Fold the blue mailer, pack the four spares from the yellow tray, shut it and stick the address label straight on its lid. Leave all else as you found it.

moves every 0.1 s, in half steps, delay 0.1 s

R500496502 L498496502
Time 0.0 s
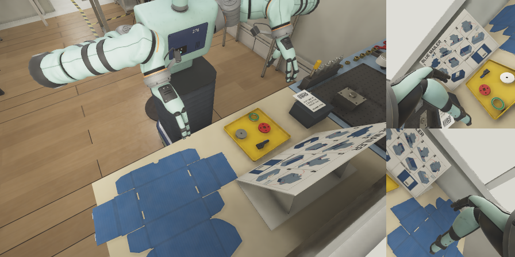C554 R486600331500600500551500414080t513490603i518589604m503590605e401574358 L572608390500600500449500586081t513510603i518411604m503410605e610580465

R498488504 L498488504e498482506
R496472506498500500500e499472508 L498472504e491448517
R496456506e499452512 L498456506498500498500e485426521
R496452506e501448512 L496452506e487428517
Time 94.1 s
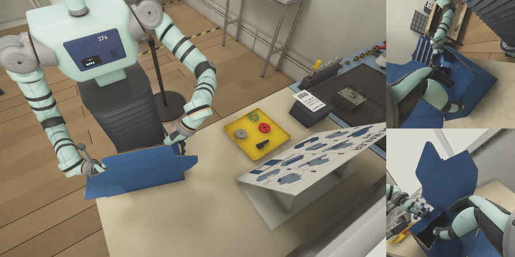C554 R434653323588514544546485413052t522510604i518573605m507577605e337659379 L478652331505595470598501521048t513490605i517431606m503429606e508625416

L510534501500500498500i501495499
L510524499501498492500e490510499
L508514494503494484500i500500499
L505510492503494482500i500502501
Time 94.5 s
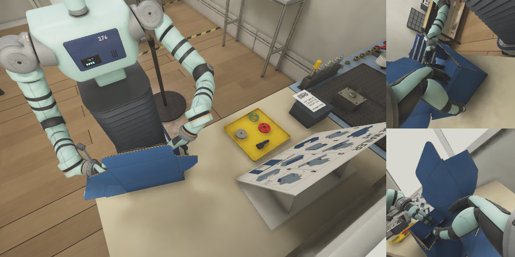C554 R434653323588514544546485413052t522510604i518573605m507576605e337659379 L480658331510595470598497522053t513492605i518425605m503428605e506628417

L505510492503494482500i499504501
L505506492505494482500i499504501
L505504492505494480500i499505500
L505504492505492478500i500504500m500501500
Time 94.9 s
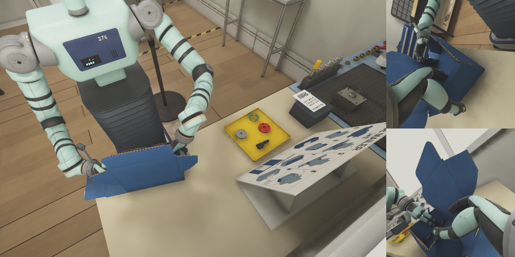C554 R434653323588514544546485413051t523510604i518573605m507576605e337659379 L481660330524593474595483526052t513492605i518427605m503429605e505627415

L506502494505492480500i500504500
L504500496501496488500
hold
L500500500
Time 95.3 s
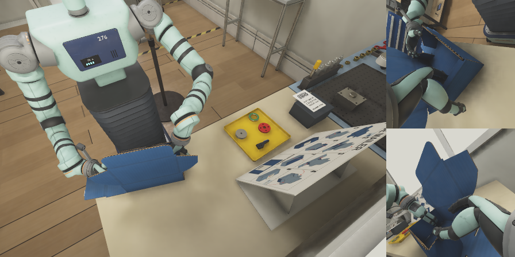C554 R434653323588514544546485413051t523511604i518573605m507576605e337659379 L482661328536590477591471529050t513492605i518429605m503429605e505625412

hold
Lt500496500i500499500m500506500
Lt502483500i500499500m500510501
Lt502478499m500511498
Lt502478498i500512500m500510499
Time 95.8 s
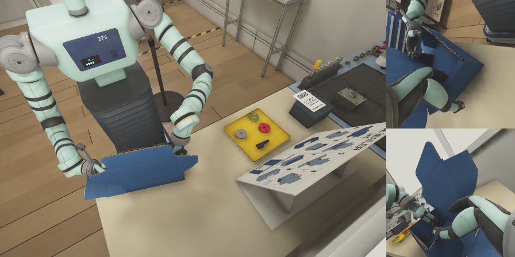C554 R434653323588514544546485413051t523511604i518573605m507576605e337659379 L482661328536590477591471529040t514484605i518429605m503434606e505625412

Lt502479496i502507502m500510500
Lt502485497i501516498m500515495
Lt502486496i500516497m500515494
Lt502480492i499516496
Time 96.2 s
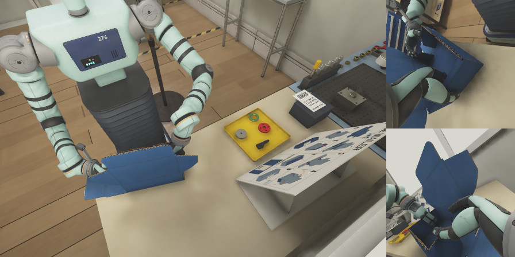C554 R435653323588514544546485413051t523510604i518573605m507576605e337659379 L483661328536590477591471529010t516466604i519442605m503444605e505625412

Lt502476489i499515494
Lt501476489i499515494
hold
Lt500475487
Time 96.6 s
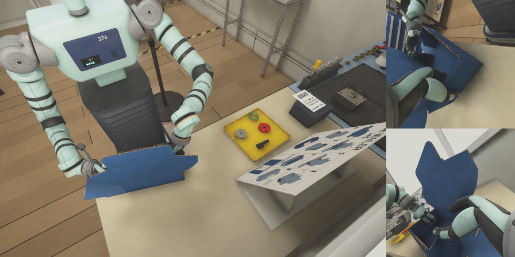C554 R435653323588514544546485413051t523510604i518573605m507577605e337659379 L483661328536590477591471529005t515464604i520447604m503447603e505625412

hold
L498498500500500502500
L500500502499504514500
L502500502496510526500
L504502502494512532500
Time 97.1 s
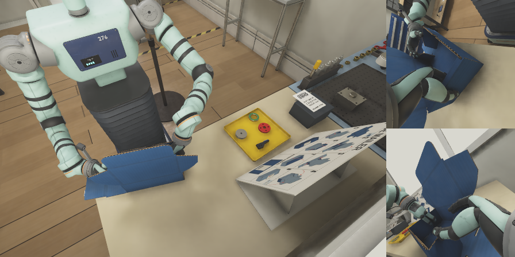C554 R435653323588514544546485413051t523510604i518573605m507577605e337659379 L483661329531592476593476528004t515464604i520447604m503447603e505626413

L502502502492510535500
L502502502492510535500
L502504502494512530500
L500504500495508518500
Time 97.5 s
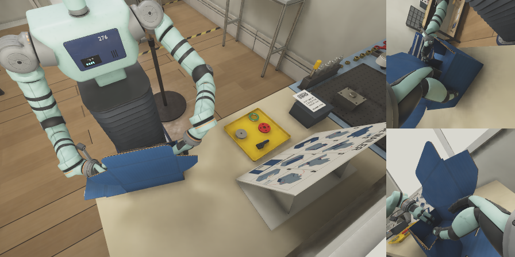C554 R435653323588514544546485413052t523510604i518573605m507577605e337659379 L483662329505595469598502521003t514463604i520447604m503447603e505628416

hold
hold
L498512500t499494498i498499501m501498502
L498520500t499498499i498502500m501499501
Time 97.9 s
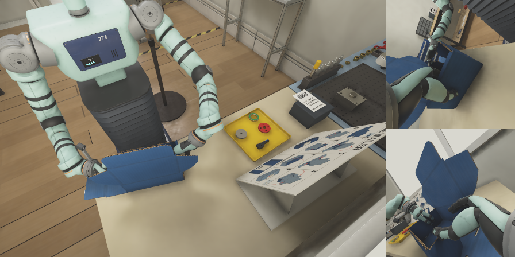C554 R435653323588514544546485413052t523511604i518573605m507577605e337659379 L483662329496594467598510518003t514462603i520447605m503446604e504629416

L498528500t500494498i498506499m501502500
L498526498t502492497i499508498m500504499
L498522500t503491497
L500526500502500500500
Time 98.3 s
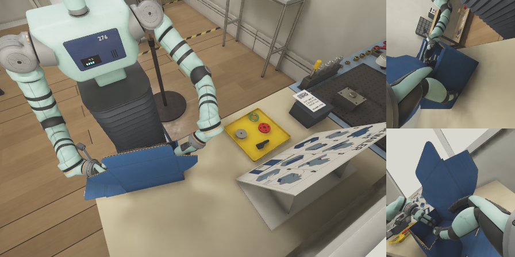C554 R434653324588514544546485413051t522511604i518573605m507577605e337659379 L483665329496594467598510517005t512463604i518446605m503445605e503630416

L500530498t502490496
L500532500
L500532500
hold
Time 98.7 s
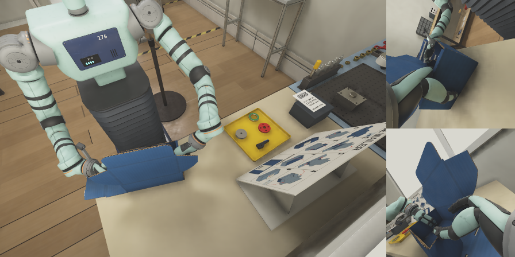C554 R434653324588514544546485413051t523512604i518573605m507577605e338659379 L483666329495594468598511518005t511464604i518447605m503446605e503630415

L502532498
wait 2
L502536498
L502538498
hold
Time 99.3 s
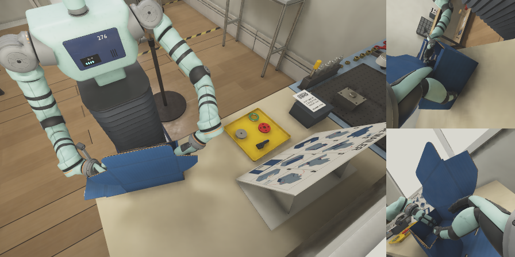C554 R434653324588514544546485413050t522512604i518573605m507577605e338659379 L483666329495595468598511518005t511464603i518447605m503446605e503630415

hold
hold
L504540498
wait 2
L502542498
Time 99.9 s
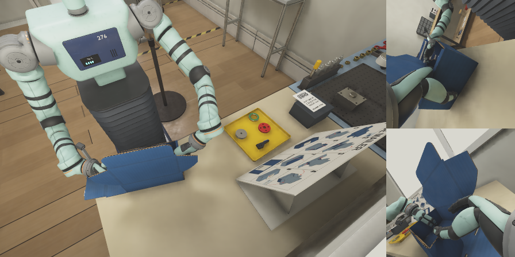C554 R434653324588514544546485413050t522512604i518573605m507577605e338659379 L483666329495595468598511518005t511464603i518447605m503446605e503630415

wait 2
L502520498
L500500498
L500498498
hold
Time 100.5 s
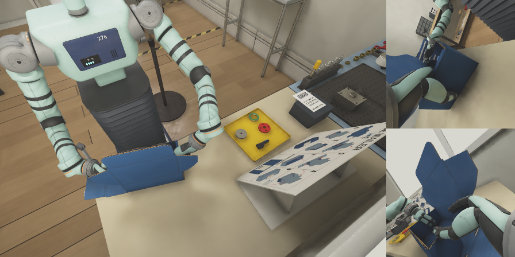C554 R434653324588514544546485413051t523511604i518573605m507577605e338659379 L483665329496595469598510518005t511464604i518447605m503446605e503630415

L498500500
hold
Lt500498499i500499500m500498500
Lt500505500i500496500m500497499
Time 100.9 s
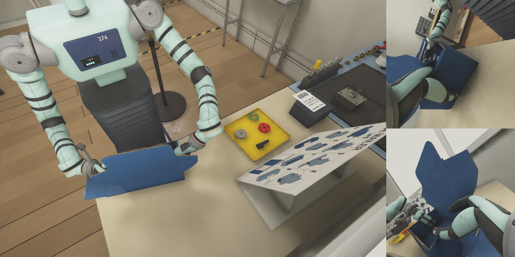C554 R435653323588514545546485413052t523510604i518573605m507577605e337659379 L483665329496595468598510518005t512464604i518447605m503446605e503630416

Lt501505500i499495500
Lt502505501i498495501m500496500
Lt500507501i498494501m501495501
Lt498507501i500494501m501495501
